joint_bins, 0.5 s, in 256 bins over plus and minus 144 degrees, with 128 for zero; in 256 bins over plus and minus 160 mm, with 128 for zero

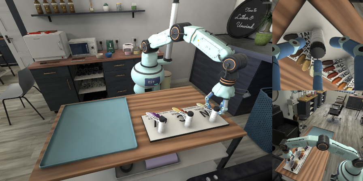R joints -14 56 49 -2 69 93, 651 164 106, 0 0 -100, 20 -98 0, 50, tips 0 -33 146, 29 16 147, -29 17 147. Torso joints 309. Base. Camera 1080 -357 567, -83 17 -53, 22 98 -3

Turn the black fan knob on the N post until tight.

128 124 127 128 133 128 90 128 128 128 128 128 128 128 128 128 128 128 128 128
